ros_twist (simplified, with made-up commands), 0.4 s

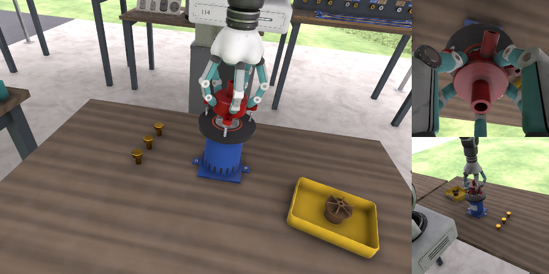R 542 85 208, 0 0 -100, 65 76 0, 67, tips 0 -41 146, 39 -12 146, 24 34 146, -24 34 146, -39 -12 146. Base. Camera 1047 107 475, -79 -11 -60, -19 98 7

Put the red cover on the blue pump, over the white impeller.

twist: {linear: {x: -0.002, y: -0.001, z: -0.009}, angular: {x: 0.00, y: 0.00, z: 0.00}}
gripper: {position: 0.052}
thumb: {thumb_x: 0.000, thumb_y: 0.000, thumb_z: 0.000}
index: {index_x: 0.000, index_y: 0.000, index_z: 0.000}
middle: {middle_x: 0.000, middle_y: 0.000, middle_z: 0.000}
ring: {ring_x: 0.000, ring_y: 0.000, ring_z: 0.000}
little: {little_x: 0.000, little_y: 0.000, little_z: 0.000}
cmd_vel: {linear: {x: 0.000, y: 0.000}, angular: {z: 0.000}}
